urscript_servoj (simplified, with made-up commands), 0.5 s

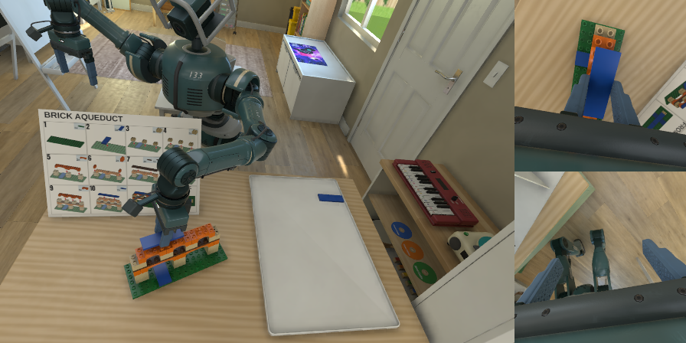R joints 148 47 -116 108 -49 98 -125, 359 -211 1074, 0 0 -100, 0 -100 0, 110. L joints 94 37 -74 53 -94 96 -18, 625 317 944, 16 -12 -98, -57 -82 1, 31. Torso joints 267. Base. Camera 923 599 1526, -72 -22 -66, -42 89 17
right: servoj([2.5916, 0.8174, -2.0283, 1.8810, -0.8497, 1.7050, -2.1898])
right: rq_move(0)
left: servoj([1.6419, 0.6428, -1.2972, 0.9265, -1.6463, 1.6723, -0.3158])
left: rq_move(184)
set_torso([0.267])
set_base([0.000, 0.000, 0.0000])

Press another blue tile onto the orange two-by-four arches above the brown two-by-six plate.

right: servoj([2.5912, 0.8182, -2.0284, 1.8806, -0.8492, 1.7050, -2.1905])
left: servoj([1.6418, 0.5888, -1.3070, 0.8393, -1.6640, 1.6420, -0.3405])
left: rq_move(255)
